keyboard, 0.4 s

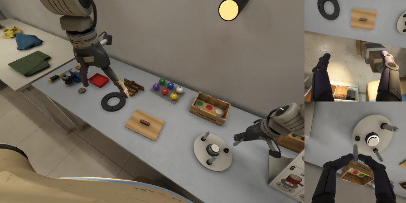R 387 529 224, 0 99 17, -100 0 0, 9, tips 0 -12 145, 0 13 146. L -151 289 290, 0 100 0, 94 0 -33, 126, tips 0 75 146, 0 -74 147. Base. Camera 1463, 0 77 63, 100 0 0

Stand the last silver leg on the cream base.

R> w1 x9 L> d1 w1 B 14 38 -4.1
